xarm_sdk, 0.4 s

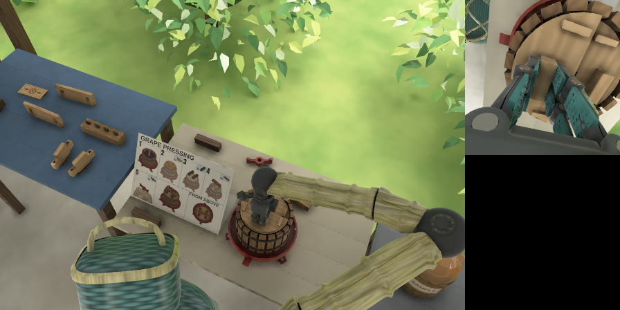R 529 -206 977, 0 0 -100, 95 -30 0, 20. Base. Camera -107 -193 2207, 58 8 -81, 14 -99 0
arm.set_servo_cartesian([529.3, -205.5, 976.5, -179.7, -0.1, 72.6])
arm.set_gripper_position(150)
base.move(0.0, 0.0, 0.0)

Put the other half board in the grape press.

arm.set_servo_cartesian([529.0, -205.9, 966.8, -179.8, -0.1, 72.6])
arm.set_gripper_position(3)
